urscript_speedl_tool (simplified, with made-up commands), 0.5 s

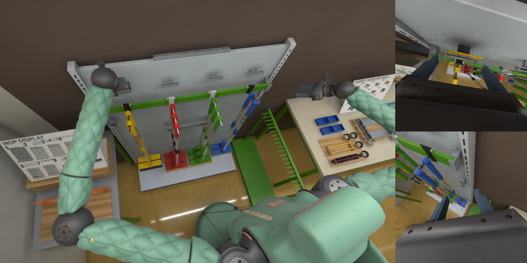R 682 884 683, -58 70 42, 59 0 81, 60. L -302 775 552, -12 88 46, 97 0 24, 102. Base. Camera 1355, 8 91 41, 100 -9 0

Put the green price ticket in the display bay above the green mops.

right: speedl(in_tool([0.001, -0.002, 0.000, 0.00, 0.00, 0.00]), a=5)
right: rq_move(116)
left: speedl(in_tool([-0.203, -0.084, 0.010, 0.00, 0.00, 0.00]), a=5)
left: rq_move(19)
set_base([0.000, 0.000, 0.000])
